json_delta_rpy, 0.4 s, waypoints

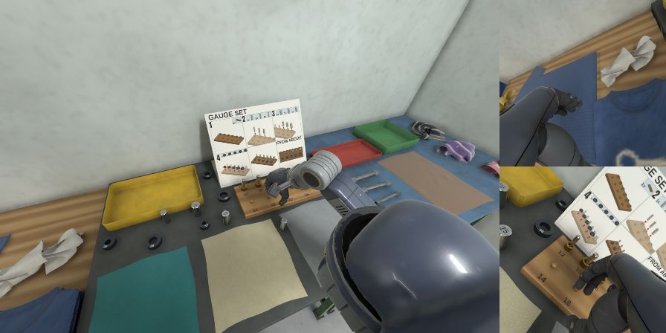R 388 -348 110, 1 -2 -100, 100 -7 1, 36, tips 15 21 124, 24 72 125, 6 72 125, -10 40 66, -22 39 60. L 371 441 223, 0 0 -100, -98 -21 0, 96, tips 15 12 123, 21 -106 124, 4 -106 125, -13 -107 122, -28 -104 102. Base. Head -34 41. Camera 101 -47 601, 62 -42 -66, -56 -83 0

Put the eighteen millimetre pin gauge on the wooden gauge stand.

{"right": {"position": {"x": -54.3, "y": 9.3, "z": -7.9}, "rotation": {"roll": 1.0, "pitch": 0.4, "yaw": 4.3}, "thumb": {"thumb_x": 0.1, "thumb_y": 0.4, "thumb_z": 0.0}, "index": {"index_x": -0.2, "index_y": 0.3, "index_z": -0.6}, "middle": {"middle_x": 0.0, "middle_y": -0.1, "middle_z": 0.0}, "ring": {"ring_x": 0.0, "ring_y": 0.1, "ring_z": -0.2}, "little": {"little_x": 0.7, "little_y": 0.1, "little_z": -0.7}}, "left": {"position": {"x": 0.3, "y": 0.3, "z": -0.4}}, "base": {"forward": -0.2, "left": 0.3, "turn_left": 0.0}}
